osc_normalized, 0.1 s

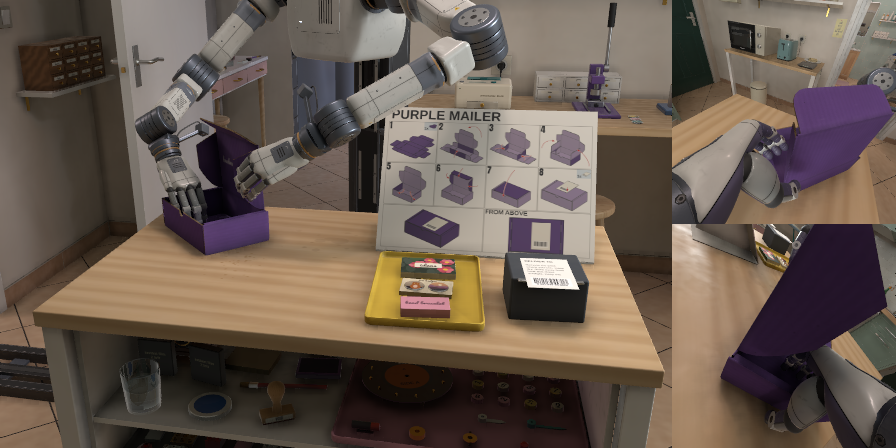R 547 35 17, -6 3 -100, 19 98 1, 68, tips 15 8 124, 21 86 125, 4 97 124, -13 86 121, -27 88 109. L 508 228 131, -16 -67 -73, -97 24 0, 47, tips 15 -16 124, 21 -77 125, 4 -78 125, -12 -79 122, -27 -80 109. Base. Camera 1351 1331 541, -65 -68 -34, -72 70 -1

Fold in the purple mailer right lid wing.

[0.000, 0.000, 0.000, 0.000, 0.000, 0.000, -0.11, 0.000, 0.000, 0.000, 0.000, 0.000, 0.000, 0.000, -0.015, 0.001, 0.000, 0.000, 0.000, 0.000, 0.000, 0.000, -0.012, -0.019, 0.001, 0.014, 0.000, 0.013, -0.01, 0.000, 0.000, 0.000, 0.000, 0.000, 0.000, 0.000, 0.000, 0.000, 0.000, 0.000, 0.000, 0.000, 0.000, 0.000, 0.000, 0.000, 0.000]
